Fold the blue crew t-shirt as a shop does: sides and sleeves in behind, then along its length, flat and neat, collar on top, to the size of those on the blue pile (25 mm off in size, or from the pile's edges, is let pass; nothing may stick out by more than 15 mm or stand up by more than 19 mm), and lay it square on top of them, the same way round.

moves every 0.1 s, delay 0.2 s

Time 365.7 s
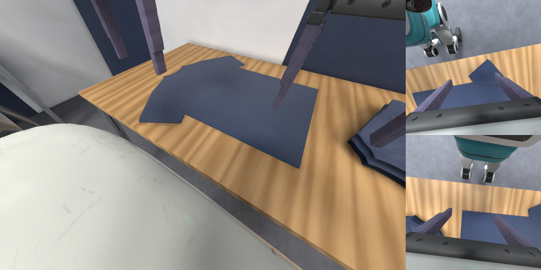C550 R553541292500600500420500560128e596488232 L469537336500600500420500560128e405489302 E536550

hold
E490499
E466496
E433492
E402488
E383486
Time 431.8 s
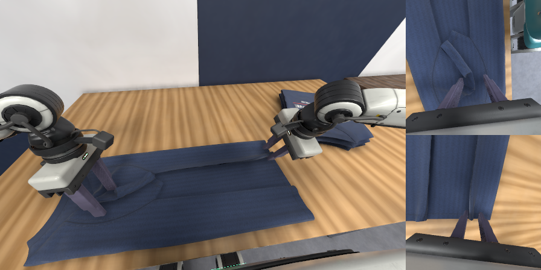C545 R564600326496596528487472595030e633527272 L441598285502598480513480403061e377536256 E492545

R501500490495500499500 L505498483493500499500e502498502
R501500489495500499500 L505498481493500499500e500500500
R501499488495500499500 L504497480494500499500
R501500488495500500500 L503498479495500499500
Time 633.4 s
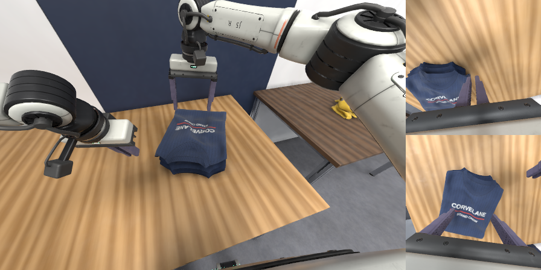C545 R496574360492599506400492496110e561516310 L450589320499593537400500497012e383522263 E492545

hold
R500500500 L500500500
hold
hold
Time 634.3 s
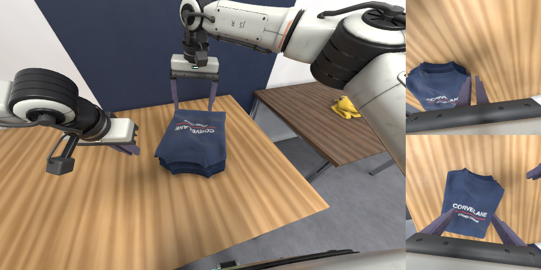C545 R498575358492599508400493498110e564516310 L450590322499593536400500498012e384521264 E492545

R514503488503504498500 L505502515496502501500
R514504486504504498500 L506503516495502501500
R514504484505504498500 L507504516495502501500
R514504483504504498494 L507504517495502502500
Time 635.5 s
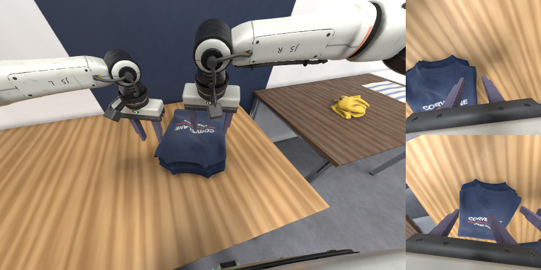C545 R512582335503595531401500512080e584509305 L459597342495599511401494511052e406524285 E492545

R500510481504500499500 L505512506496501501500
R499510482503500500494 L504514504497500501500
R498509484503500500500 L504514503498500501500
R498508485503500499494 L504513503498500501500
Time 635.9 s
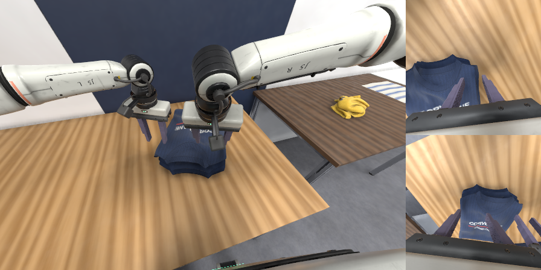C545 R512586327504593537401500512068e583508305 L461602344493600504401492512052e413527289 E492545

R498507487502500499500 L502512502
R498506491501500500494 L501510501499500501500
R499504494 L501505501
R499501498500500500494
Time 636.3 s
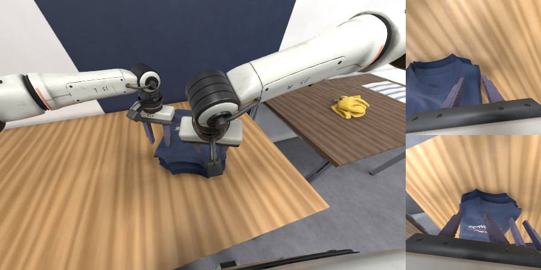C545 R511589321505591540401500512056e580507305 L462607345491600502401491512052e416530291 E492545

L500500500
R500500500500500500494
hold
R500500500500500500496
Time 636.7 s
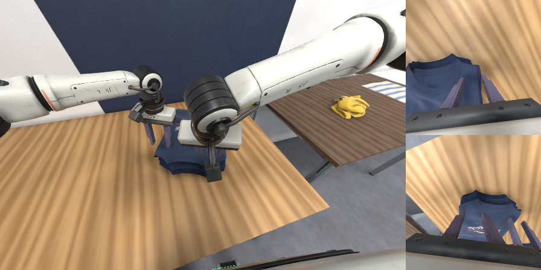C545 R511590320505591540401500512044e579507305 L462608345491600501401491512052e416530291 E492545

L500502500
L500505500
L500507500
L500508500
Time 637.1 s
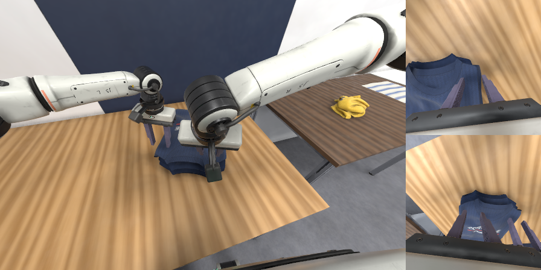C545 R511590320505591540401500512040e579507305 L462609345491600501401491512052e416531291 E492545

L500509500500499499500
L500510500
L500508500
L500506500
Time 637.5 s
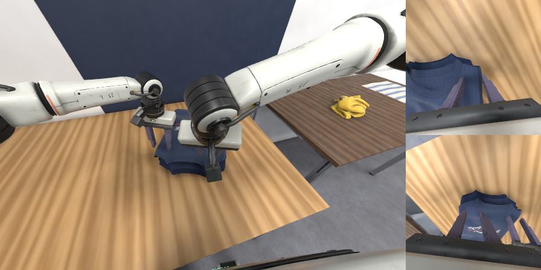C545 R511590320505591540401500512040e579507305 L462613345492600501401492512052e416533291 E492545

hold
hold
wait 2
L504500500499501501494
L508500500
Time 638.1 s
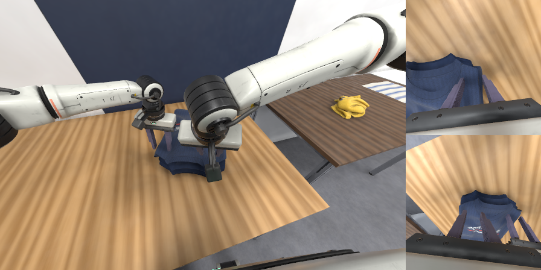C545 R511590320505591540401500512040e579507305 L462614345492600501401492511052e416534291 E492545

L506500499500500501494
hold
L500500500
L500500500500500500494
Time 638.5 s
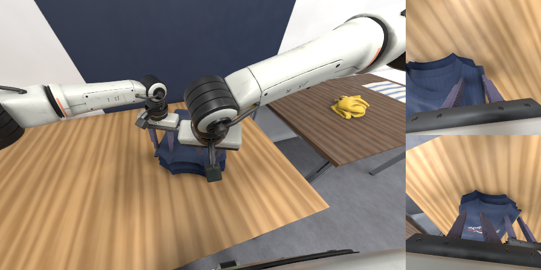C545 R511590320505591540401500512040e579507305 L464614345491600501401491512049e418534292 E492545

hold
L500500500500500500494
hold
hold
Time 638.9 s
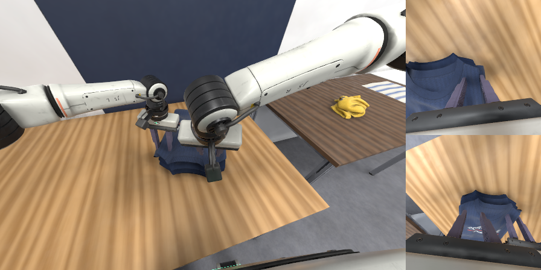C545 R511590320505591540401500512040e579507305 L464614345491600501401491512034e418534292 E492545

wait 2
L504500500500500499494
L507499500
L506499500500500500494
hold
